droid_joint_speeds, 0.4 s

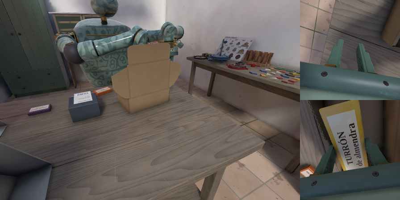R joints 102 5 -76 80 129 -129 32, 546 21 116, 0 -1 -100, 100 -4 0, 58. L joints 117 58 -92 118 130 -111 93, 499 256 133, 9 -1 -100, -5 -100 0, 28. Torso joints 171. Base. Camera 1139 -308 365, -73 48 -48, 55 83 -1

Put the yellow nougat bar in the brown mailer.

[-0.37, -0.10, 0.11, -0.32, -0.55, 0.15, -0.42, 0.53, 0.00, 0.00, 0.00, 0.00, 0.00, 0.00, 0.00, 0.75, 0.000, 0.000, 0.000, 0.000]
